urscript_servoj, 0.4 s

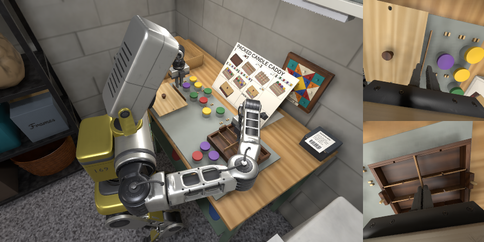R joints 93 6 -92 68 -87 89 43, 501 11 73, 0 0 -100, 32 -95 0, 2. L joints 124 97 -116 113 -91 99 -58, 318 460 86, 0 0 -100, 96 27 0, 14. Torso joints 357. Base. Camera 117 -467 818, 15 65 -74, 97 -23 -1
servoj([1.6223, 0.1022, -1.6119, 1.1826, -1.5107, 1.5608, 0.7573]) # right
rq_move(250) # right
servoj([2.1658, 1.6999, -2.0285, 1.9694, -1.5910, 1.7193, -1.0152]) # left
rq_move(222) # left
set_torso([0.357])
set_base([0.000, 0.000, 0.0000])

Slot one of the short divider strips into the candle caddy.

servoj([1.6155, 0.1134, -1.6156, 1.1873, -1.5155, 1.5539, 0.7502]) # right
rq_move(255) # right
servoj([2.1657, 1.6981, -2.0289, 1.9688, -1.5905, 1.7191, -1.0142]) # left
set_base([0.000, 0.000, -0.0001])
